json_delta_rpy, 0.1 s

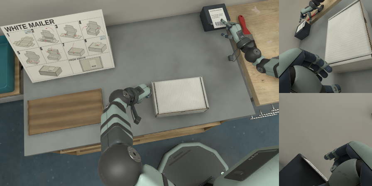R 615 -450 80, 81 -2 -58, 58 -7 81, 43, tips 13 3 105, 13 80 107, 5 37 62, -9 34 55. L 514 107 153, -1 0 -100, -17 98 0, 24, tips 12 -21 105, 18 -58 105, 3 -57 105, -10 -58 102. Base. Camera 309 255 1006, 26 -17 -95, -55 -83 -1

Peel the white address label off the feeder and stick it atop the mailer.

{"right": {"position": {"x": 2.2, "y": -0.3, "z": 0.0}, "grip": 0.48, "thumb": {"thumb_x": 0.1, "thumb_y": 1.8, "thumb_z": 0.1}, "index": {"index_x": 0.0, "index_y": -3.9, "index_z": -0.1}, "middle": {"middle_x": 0.0, "middle_y": 0.0, "middle_z": 1.2}}}
